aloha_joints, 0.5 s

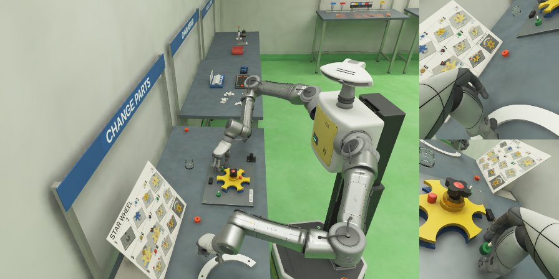R joints 60 67 -86 125 35 -39 58, 573 -160 31, 0 7 -100, 79 61 4, 36, tips 14 24 134, 25 77 135, 7 76 135, -11 43 71. L joints 45 70 -47 93 92 -52 -21, 680 390 57, 0 0 -100, -69 72 0, 27, tips 15 -21 122, 17 -80 124, 7 -47 80, -11 -44 71. Torso joints 732. Base. Camera 696 1084 1070, -4 -83 -56, -100 8 -5
[0.792, 1.213, -0.814, 1.624, 1.613, -0.913, -0.371, 0.26, 0.015, -0.021, 0.122, 0.017, -0.080, 0.124, 0.007, -0.047, 0.080, -0.011, -0.044, 0.071, 1.055, 1.172, -1.494, 2.178, 0.618, -0.681, 1.006, 0.35, 0.014, 0.024, 0.134, 0.025, 0.077, 0.135, 0.007, 0.076, 0.135, -0.011, 0.043, 0.071, 0.732, 0.000, 0.000, 0.000]

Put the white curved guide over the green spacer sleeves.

[0.792, 1.213, -0.814, 1.624, 1.613, -0.913, -0.371, 0.26, 0.015, -0.020, 0.122, 0.016, -0.081, 0.124, 0.007, -0.047, 0.080, -0.011, -0.043, 0.071, 1.059, 1.174, -1.494, 2.179, 0.625, -0.681, 1.003, 0.35, 0.015, 0.024, 0.134, 0.025, 0.077, 0.135, 0.007, 0.076, 0.135, -0.011, 0.043, 0.071, 0.732, 0.000, 0.000, 0.000]
